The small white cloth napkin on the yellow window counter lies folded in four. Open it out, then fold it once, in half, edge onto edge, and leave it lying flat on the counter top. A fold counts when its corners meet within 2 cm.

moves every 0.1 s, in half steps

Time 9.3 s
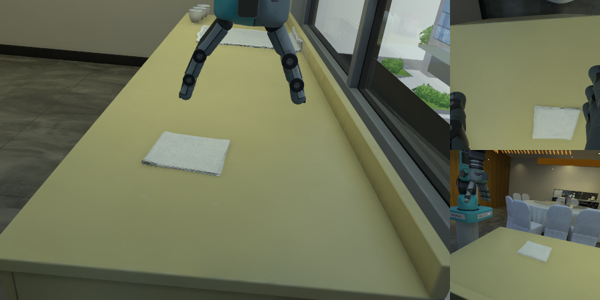C527 R507538364500600500400500504106t500436622i519562623m500562623r481562623

hold
Ri500502499r500502499
Ri500509496r500509496
Ri500512494r500512494
Ri500519488r500519488
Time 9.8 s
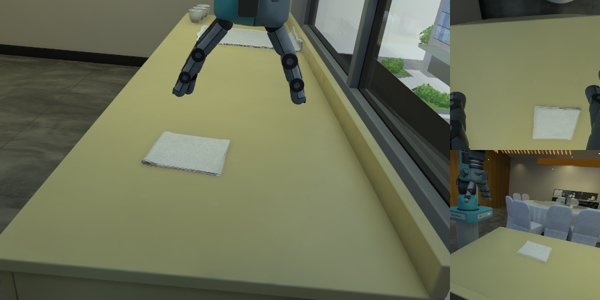C527 R507538364500600500400500505106t500436622i519572619m500562623r481572619

Ri500515490r500515490
Ri500511492r500511492
Ri500506495r500506495
hold
hold
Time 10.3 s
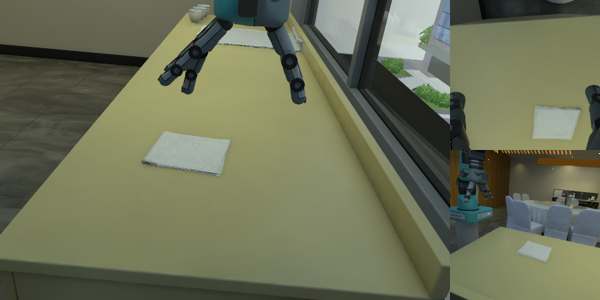C527 R507538364500600500400500505106t500436622i519585609m500562623r481585609

R498506513500498500500t500504500m500496500
R493514533500496500500t500507500m500493500
R488522557500494500500t500510500m500491500
R482530576500492500500t500510499m500491499
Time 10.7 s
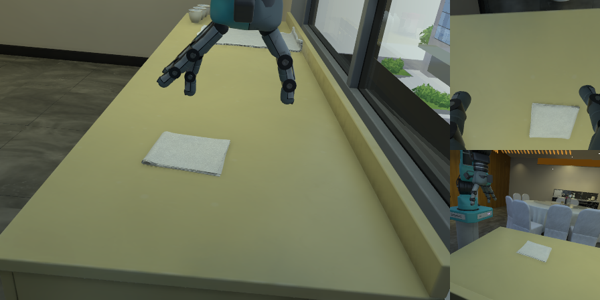C527 R506541371500600500400500502098t500443622i519585609m500555624r481585609

R482534588500492500500t500505501i500500499m500490502r500500499
R481536593500494500500t500497500i500501499m500501500r500501499
R481538593500494500500t500499500m500500499
R481538593500494500500t500502499m500500499
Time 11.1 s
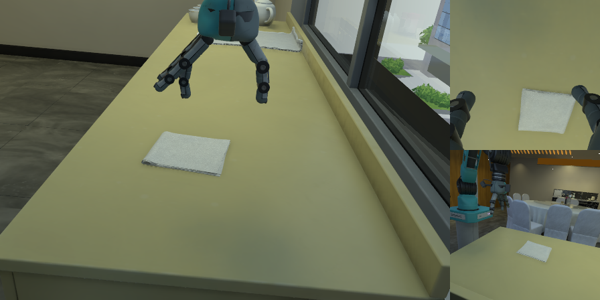C527 R501548390500600499400500497091t500445623i519584610m500550624r481584610

R481538593502492499500t500505499
R479540594503492501500t500506501m500491501
R480542591501494502500t500514501i500499501m500477500r500499501
R481544590500494500500t500501500i500502498m500500499r500502498
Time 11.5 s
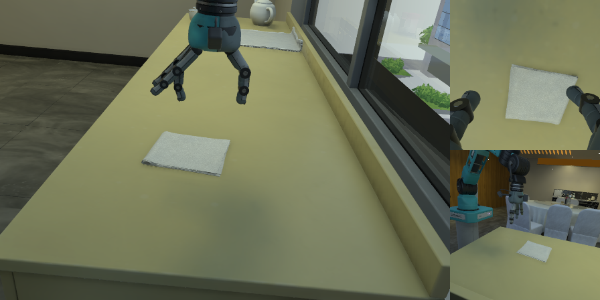C527 R497557410499600500400499492074t500452623i519584610m500541624r481584610

R479550587502492499500t500498499m500508499
R481558581502492499500
R484564566500494500500
R485568547500496500500
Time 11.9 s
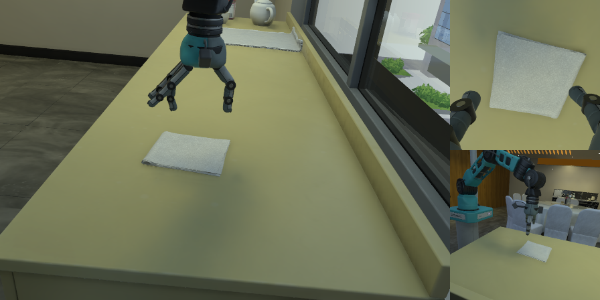C527 R493569427500600499401500486083t500450622i519584610m500548623r481584610

R490562531
R493550520502498499500
R497532511
hold
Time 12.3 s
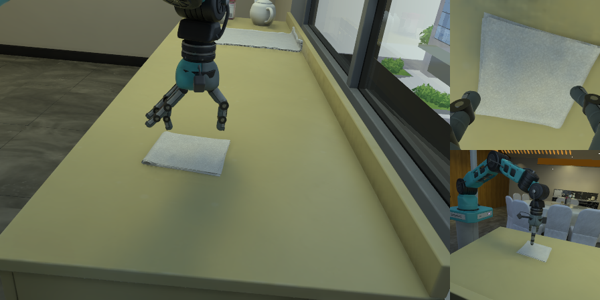C527 R491580432500600500401500485083t500450622i519584610m500548623r481584610

R500502500
hold
hold
R500512500
R502534499
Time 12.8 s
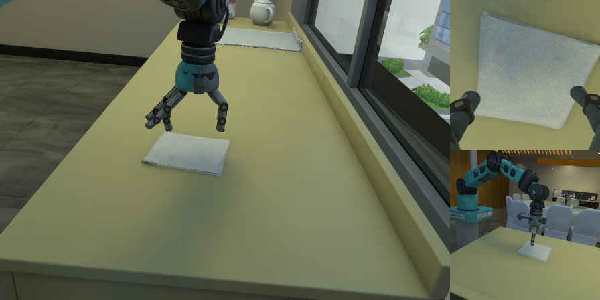C527 R491581432500600500401500485083t500450622i519584610m500548623r481584610

R503546496
R503546496
R501540497
R502532499
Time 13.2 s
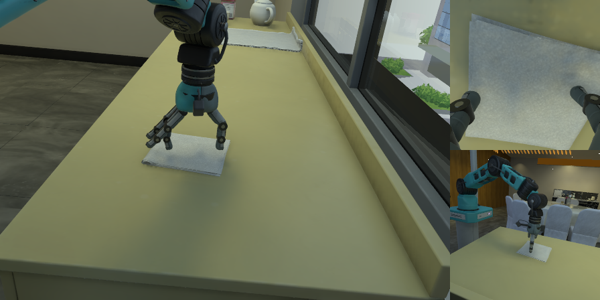C527 R491590431500600500401500485083t500450622i519584610m500548623r481584610

R502524499
R500518500
R500510500
R500504500
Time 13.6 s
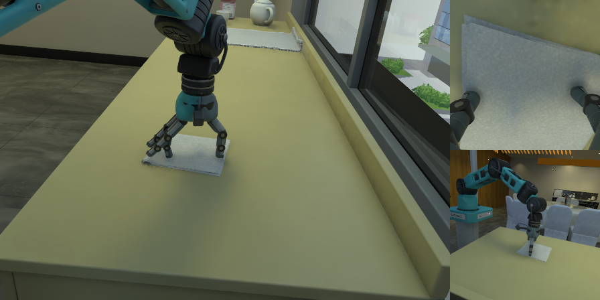C527 R492594431500600500401500485084t500450622i519584610m500549623r481584610

hold
hold
R504506486
R511506471
R519506455
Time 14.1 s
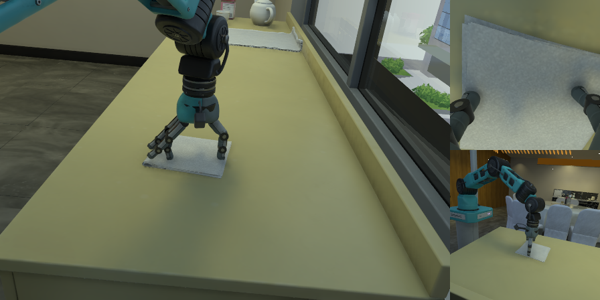C527 R493594429500600500401500485084t500450622i519584610m500549623r481584610

R523506446
R524506441
R525506438m500499501
R526506435
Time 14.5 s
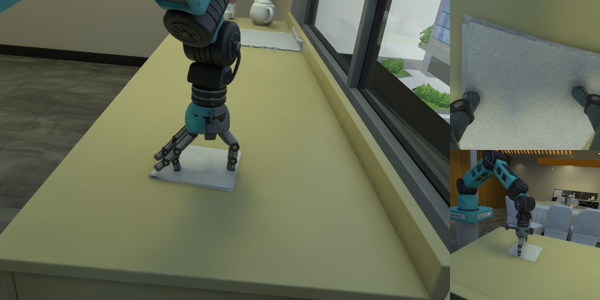C527 R498594417500600501401500485085t500450622i519584610m500550623r481584610

R526506435498502501500
R526506435t500499500
R526506435
R526508435m500498500
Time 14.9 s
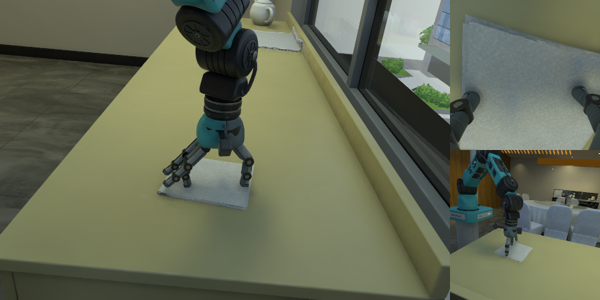C527 R504594404500600500401500486085t500450622i519584610m500550623r481584610

R524508436
R524508436
R524508436m500498501
R523508442
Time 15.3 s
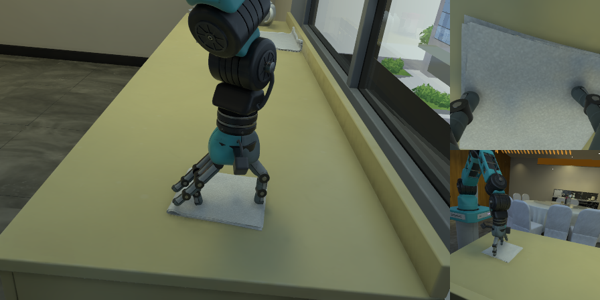C527 R509594392500600500401500486085t500449621i519584610m500549623r481584610

R519508451
R515508462t500500501
R511508471m500497501
R505508481
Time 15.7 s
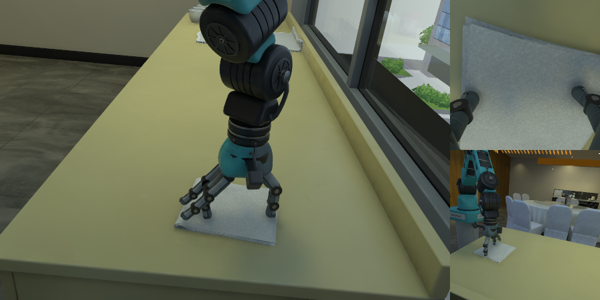C527 R512594384500600500401500486085t500449622i519584610m500549623r481584610

hold
Rt500501500
hold
Rt500499500m500500501
R499504498
R499498498500502500500
R499494498500512500500t500499500m500501500
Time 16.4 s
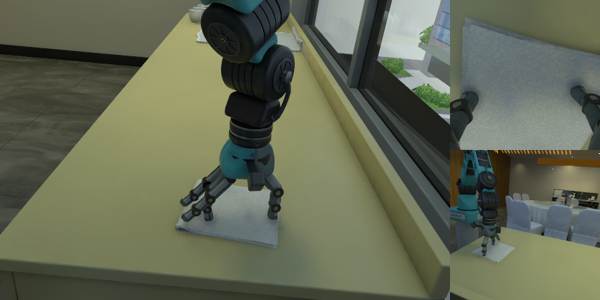C527 R513594383500600500401500486085t500448622i519585610m500549624r481585610

R499488498500522500500t500502500m500500499
R500484500500530500500t500506500m500497499
R501480502502536499500t500509498m500493499
R506480506502538499500t500511494m500491495
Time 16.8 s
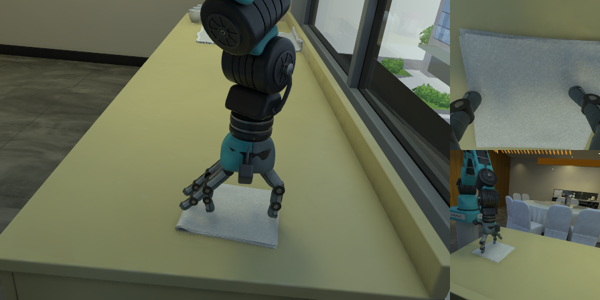C527 R513591383500600501400500507078t500453622i519585610m500546623r481585610

R508480510500536500500t500509493m500490491
R510484515501536502500t500507493m500490488
R513488520503538501500t500507491m500490490
R517494523502538499500t500509492m500491494
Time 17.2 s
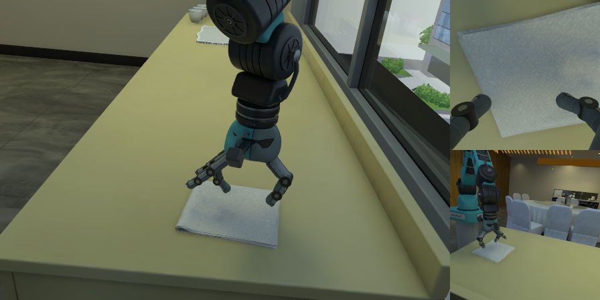C527 R515587386500600502406499535053t500463614i519585610m500532612r481585610

R517498523500536500500t500509494m500496498
R517500523501536502500m500497499
R517500523503536501500t500502504i500500499m500491497r500500499
R517500523502536499500t500493505i500501499m500498500r500501499
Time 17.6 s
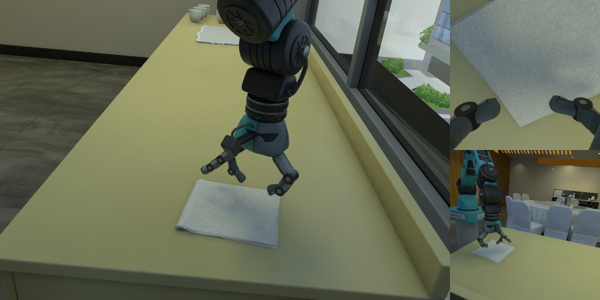C527 R518587391500600502419499559039t500472608i519584610m500525609r481584610

R517502523500538500500t500496500
R517502523501538502500t500501497m500503501
R517504523503536501500t500503497
R517502523503536501500
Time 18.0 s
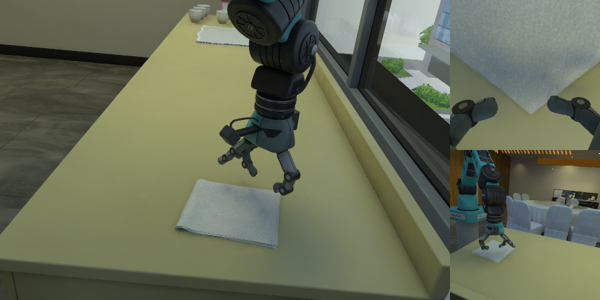C527 R522587396500600503438498579041t500470608i519584611m500525609r481584611

R515504524501536502500t500503499
R515506519501536502500i500503497r500503497
R515506519502536499500t500502500
R513508516502538499500
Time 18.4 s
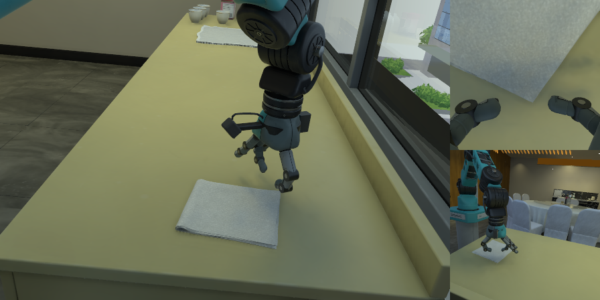C527 R526588400501600504462497592039t500472608i519584610m500526609r481584610

R509510513501538502500i500503497r500503497
R508512510501536502500
R504514507503536501500
R502512504503536501500
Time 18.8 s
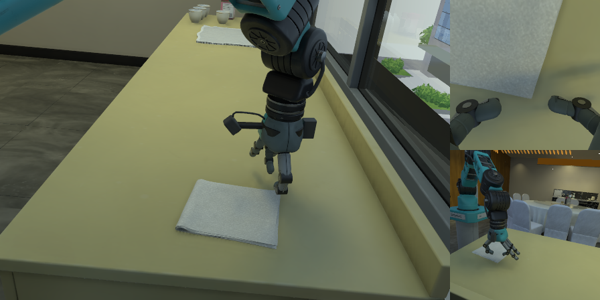C527 R527591403501600505489495599038t500473608i519584610m500526609r481584610

R501512502501536502500
R500512500501532502500
R500510500501528502500
R502508499
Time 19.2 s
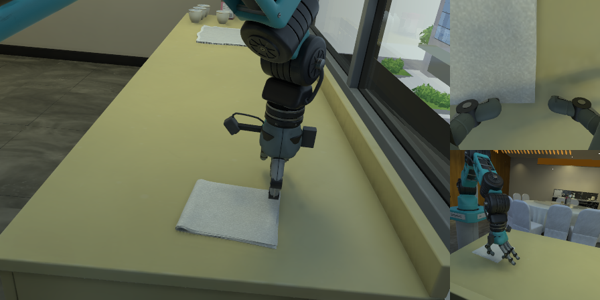C527 R527593403501600505513495599038t500473608i519584610m500526609r481584610

R500508500500506500500
hold
hold
hold
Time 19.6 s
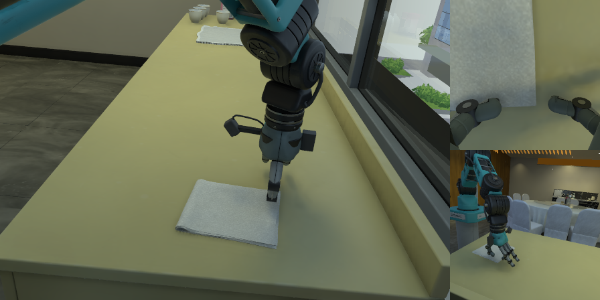C527 R527594403501600505516495599038t500473608i519584610m500526609r481584610

R501508497
R503514496
R503516496
R500514500
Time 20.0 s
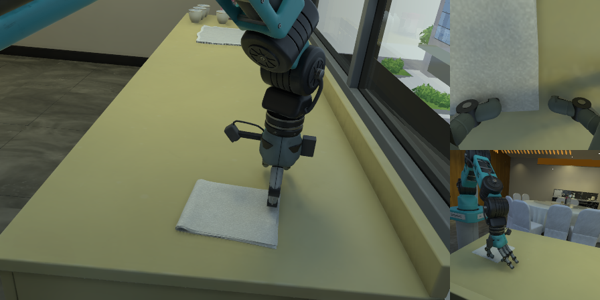C527 R528597402501600505516495599038t500473608i519584610m500526609r481584610

hold
R500504500
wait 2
R499502498502500499500t500501501i500502498m500498500r500502498
R500502496
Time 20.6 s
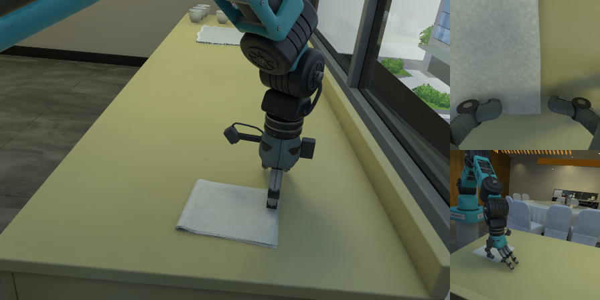C527 R527597402501600506516494599037t500474607i519584611m500525609r481584611

R499502494503500501500t500502500i500500499m500495499r500500499
R499502494503500501500i500502498m500498500r500502498
R500502496504500500500t500503500i500503497m500496500r500503497
R498502496t500503501m500495501
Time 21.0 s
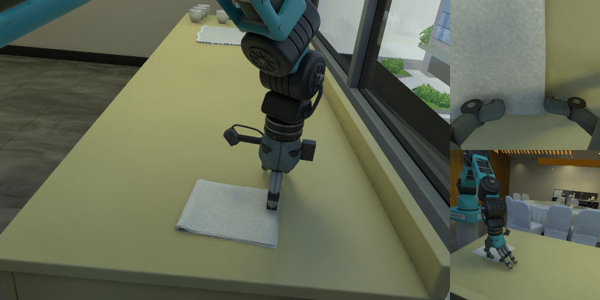C527 R527597401501600508516492598030t500477606i519582612m500521609r481582612

R500502496t500503501m500496500
R498502496504498498500
R499502498t500502501
Rt500499501m500497499
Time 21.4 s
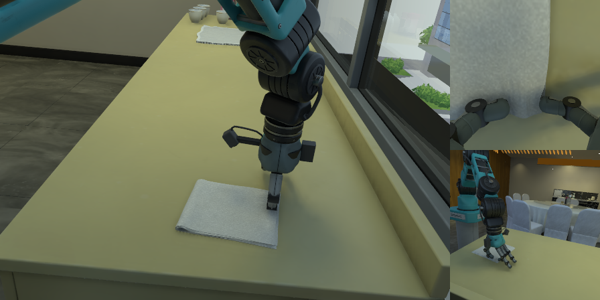C527 R527597400502600509515491598024t500480607i519582612m500518609r481582612

Rt500501500i500501499m500494498r500501499
Ri500498501m500494498r500498501
Rt500502500i500497502m500495499r500497502
Ri500498502r500498502
